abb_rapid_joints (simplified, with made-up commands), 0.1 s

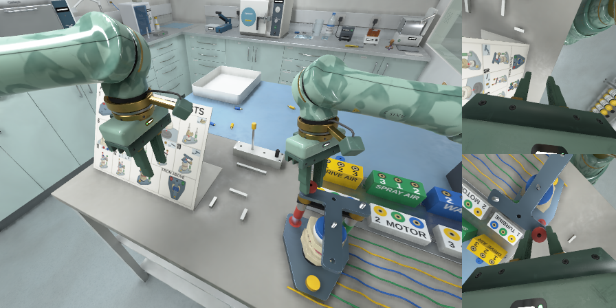R joints 98 37 -88 104 150 -131 -93, 415 -175 177, -22 -12 -97, -48 88 0, 28. L joints 111 40 -93 111 141 -113 -4, 425 157 230, 0 0 -100, -93 36 0, 32. Torso joints 371. Base. Head 0 42. Camera 138 0 515, 74 0 -67, 0 -100 0
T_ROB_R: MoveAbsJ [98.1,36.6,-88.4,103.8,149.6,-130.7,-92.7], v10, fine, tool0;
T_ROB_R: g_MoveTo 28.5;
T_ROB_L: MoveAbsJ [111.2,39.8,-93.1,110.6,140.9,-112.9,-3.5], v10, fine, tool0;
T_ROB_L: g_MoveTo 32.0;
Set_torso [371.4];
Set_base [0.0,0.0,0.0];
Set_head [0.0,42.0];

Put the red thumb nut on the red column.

T_ROB_R: MoveAbsJ [98.3,37.0,-88.8,103.6,149.4,-129.4,-90.5], v20, fine, tool0;
T_ROB_R: g_MoveTo 18.7;
Set_head [0.1,42.1];
